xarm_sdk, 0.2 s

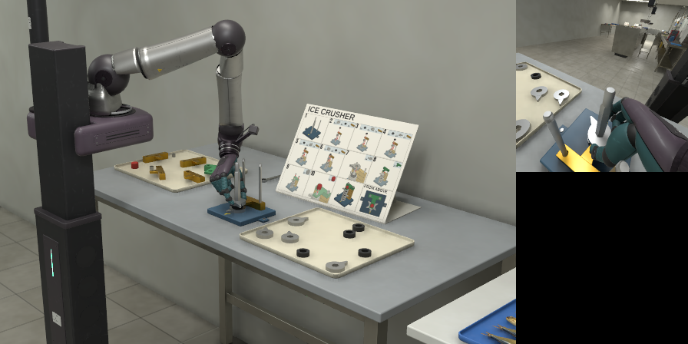R 317 -247 53, 7 -47 -88, -99 -17 1, 26, tips 15 19 124, 15 75 125, 6 45 63, -10 43 56, -22 42 50. Base. Camera -1142 -1862 813, 66 69 -30, 72 -69 0
arm.set_servo_cartesian([317.3, -247.0, 52.5, 179.2, -28.4, -79.7])
arm.set_gripper_position(231)
arm.move_thumb(15.1, 18.9, 124.1)
arm.move_index(14.5, 75.4, 125.1)
arm.move_middle(6.1, 44.6, 62.9)
arm.move_ring(-10.1, 43.2, 55.7)
arm.move_little(-22.0, 41.8, 50.5)
base.move(0.0, 0.0, 0.0)

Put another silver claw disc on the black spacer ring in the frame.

arm.set_servo_cartesian([316.8, -247.3, 55.1, 179.1, -28.4, -79.7])
arm.set_gripper_position(241)
arm.move_thumb(15.0, 16.9, 124.1)
arm.move_index(14.4, 77.4, 125.1)
arm.move_middle(6.1, 44.1, 63.6)
arm.move_ring(-10.4, 42.6, 55.9)
arm.move_little(-21.2, 40.9, 51.2)
base.move(0.0, -0.1, 0.0)
